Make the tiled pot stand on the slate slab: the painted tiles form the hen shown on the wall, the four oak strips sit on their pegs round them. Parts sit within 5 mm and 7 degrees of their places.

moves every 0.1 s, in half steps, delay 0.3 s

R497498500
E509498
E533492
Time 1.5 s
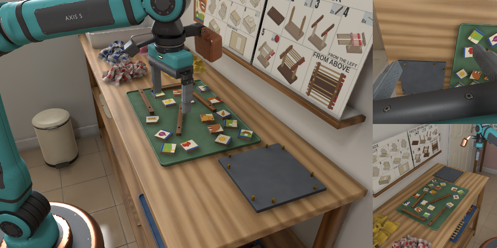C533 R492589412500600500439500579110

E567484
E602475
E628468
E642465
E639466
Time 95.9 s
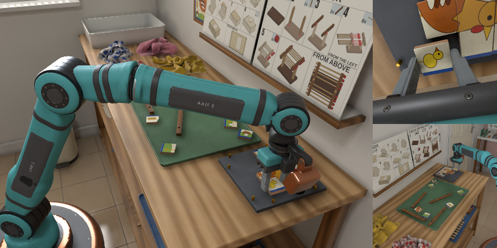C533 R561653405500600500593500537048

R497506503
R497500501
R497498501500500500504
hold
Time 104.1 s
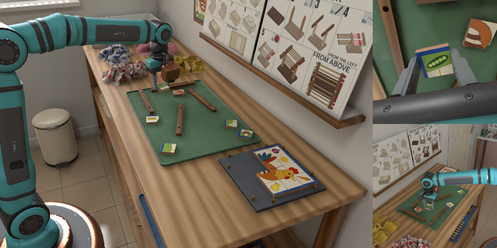C533 R476645542500600500584500554048

R585498338499456499500
R585498339499456499500
R585498339499456499500
R585498339499454498500
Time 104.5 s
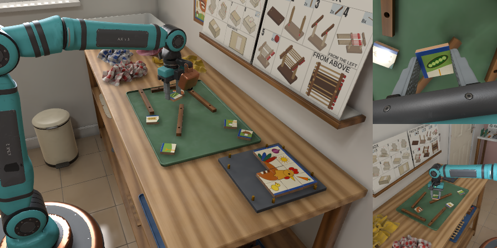C533 R489644517500600501569500573048

R585498337497454499500
R585498339497454499500
R586498339497456499500
R584498339499456498500
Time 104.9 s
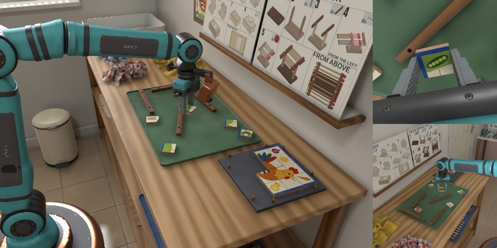C533 R503644492500600501549499587048

R584498339499456498500
R583500339499456498500
R584498341498456499500
R584500339498456498500
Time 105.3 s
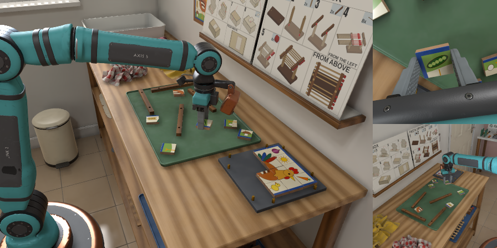C533 R518644464500600501523499597048

R585498340498456498500
R586500340498454500500
R586504339498454500500
R584512342498456500500
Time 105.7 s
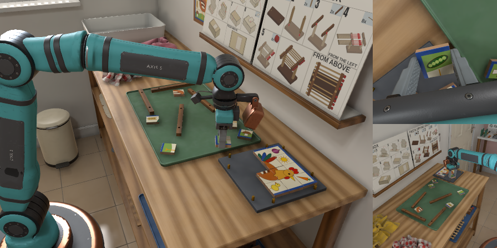C533 R532644438500600501499499600048

R572522359498462500500
R561532382498468498500
R543538416499476498500
R528538444500484500500
